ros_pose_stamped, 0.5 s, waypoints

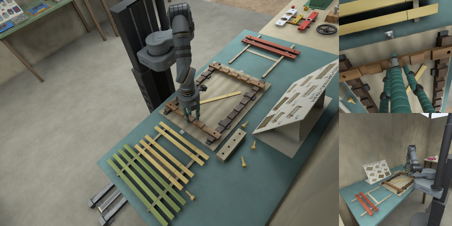R 446 -180 29, -1 0 -100, -86 -51 1, 43. Base. Camera 898 -584 869, -53 33 -78, 70 69 -18
pose: {position: {x: 0.4460, y: -0.1798, z: 0.0293}, orientation: {x: 0.868, y: -0.496, z: -0.002, w: 0.002}}
gripper: {position: 0.0434}
base: {forward: 0.0000, left: 0.0000, turn_left: 0.000}

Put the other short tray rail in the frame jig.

pose: {position: {x: 0.4462, y: -0.1798, z: 0.0275}, orientation: {x: 0.868, y: -0.497, z: -0.001, w: 0.002}}
gripper: {position: 0.0584}
base: {forward: 0.0000, left: -0.0001, turn_left: 0.000}
